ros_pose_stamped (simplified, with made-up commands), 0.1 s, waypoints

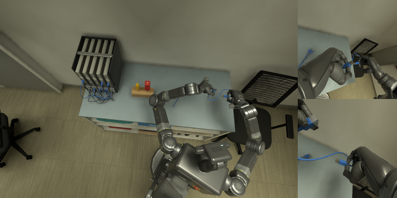R 581 33 283, 17 32 -93, 88 37 29, 0, tips 18 36 106, 20 52 108, 6 45 63, -10 42 56, -22 42 51. L 510 138 361, 16 -90 -41, -84 -34 43, 1, tips 18 -35 106, 19 -56 108, 7 -45 63, -10 -43 56, -22 -42 51. Base. Camera -91 288 1354, 30 19 -93, 54 -84 1
right_pose: {position: {x: 0.5812, y: 0.0333, z: 0.2826}, orientation: {x: -0.529, y: -0.829, z: -0.183, w: 0.012}}
right_gripper: {position: 0.0000}
right_thumb: {thumb_x: 0.0177, thumb_y: 0.0364, thumb_z: 0.1056}
right_index: {index_x: 0.0198, index_y: 0.0515, index_z: 0.1076}
right_middle: {middle_x: 0.0063, middle_y: 0.0453, middle_z: 0.0625}
right_ring: {ring_x: -0.0099, ring_y: 0.0421, ring_z: 0.0563}
right_little: {little_x: -0.0218, little_y: 0.0416, little_z: 0.0511}
left_pose: {position: {x: 0.5100, y: 0.1385, z: 0.3614}, orientation: {x: 0.755, y: -0.369, z: 0.319, w: 0.439}}
left_gripper: {position: 0.0008}
left_thumb: {thumb_x: 0.0183, thumb_y: -0.0345, thumb_z: 0.1061}
left_index: {index_x: 0.0192, index_y: -0.0561, index_z: 0.1081}
left_middle: {middle_x: 0.0065, middle_y: -0.0446, middle_z: 0.0628}
left_ring: {ring_x: -0.0100, ring_y: -0.0428, ring_z: 0.0556}
left_little: {little_x: -0.0217, little_y: -0.0416, little_z: 0.0510}
base: {forward: 0.0000, left: 0.0000, turn_left: 0.000}

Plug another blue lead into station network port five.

right_pose: {position: {x: 0.5801, y: 0.0330, z: 0.2823}, orientation: {x: -0.529, y: -0.829, z: -0.184, w: 0.012}}
right_gripper: {position: 0.0002}
right_thumb: {thumb_x: 0.0195, thumb_y: 0.0474, thumb_z: 0.0997}
right_index: {index_x: 0.0212, index_y: 0.0406, index_z: 0.1005}
right_middle: {middle_x: 0.0064, middle_y: 0.0453, middle_z: 0.0624}
right_ring: {ring_x: -0.0100, ring_y: 0.0423, ring_z: 0.0560}
right_little: {little_x: -0.0213, little_y: 0.0411, little_z: 0.0514}
left_pose: {position: {x: 0.5111, y: 0.1368, z: 0.3614}, orientation: {x: 0.755, y: -0.369, z: 0.319, w: 0.439}}
left_gripper: {position: 0.0000}
left_thumb: {thumb_x: 0.0184, thumb_y: -0.0465, thumb_z: 0.0992}
left_index: {index_x: 0.0210, index_y: -0.0450, index_z: 0.1010}
left_middle: {middle_x: 0.0065, middle_y: -0.0447, middle_z: 0.0627}
left_ring: {ring_x: -0.0101, ring_y: -0.0420, ring_z: 0.0564}
left_little: {little_x: -0.0212, little_y: -0.0415, little_z: 0.0511}
base: {forward: 0.0003, left: -0.0007, turn_left: 0.000}
